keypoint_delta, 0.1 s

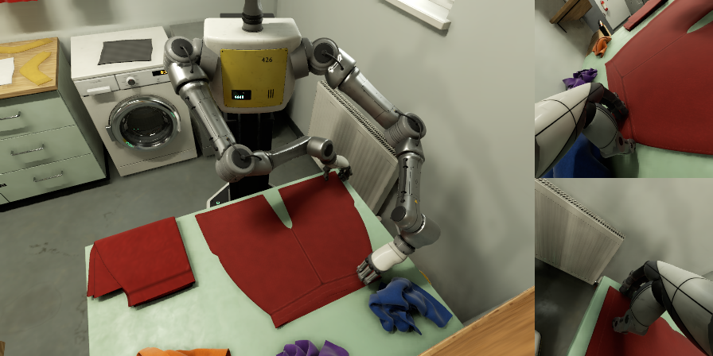R 330 931 838, 0 100 0, 96 0 26, 49, tips 13 18 134, 25 83 135, 6 83 135, -11 85 131. L 389 930 415, 0 100 0, 88 0 48, 49, tips 13 -18 134, 25 -83 135, 7 -83 135, -11 -85 131. Base. Camera 1748, 3 75 66, 100 -5 0

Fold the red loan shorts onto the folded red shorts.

R500502499504500502496499500t501503500i500497500m500496500r500496500 L500503500497500499505501504t500497500i500503500m500503501r500504500 B500500500
